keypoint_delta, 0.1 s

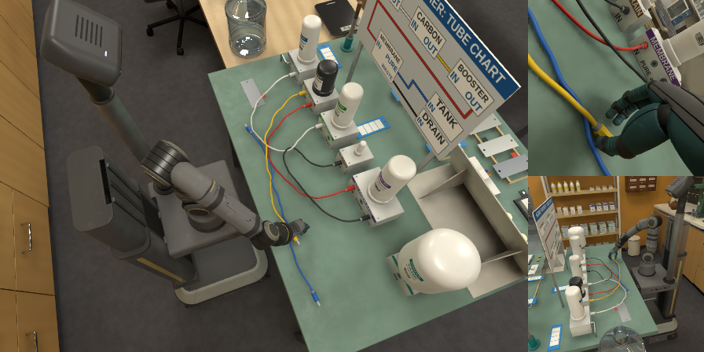R 103 1024 258, 10 99 -10, 85 -3 53, 24, tips 13 21 104, 20 58 105, 6 58 105. Base. Camera 1043, 0 91 41, 100 0 0

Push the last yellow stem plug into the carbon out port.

R501505501497500497505500501t500499500i500501500m500500500 B500500500
